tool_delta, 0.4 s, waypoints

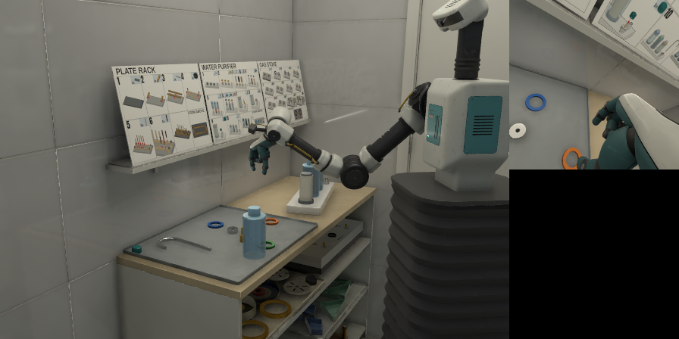R 16 423 1747, 0 100 0, -56 0 83, 33, tips 15 13 124, 15 80 125, 6 44 74, -10 40 66, -22 39 59. Base. Camera 654, 0 24 97, 100 0 0

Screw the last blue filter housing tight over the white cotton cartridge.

R500500500500500500501t500500500i500500500r500500500l500500500 B484507605
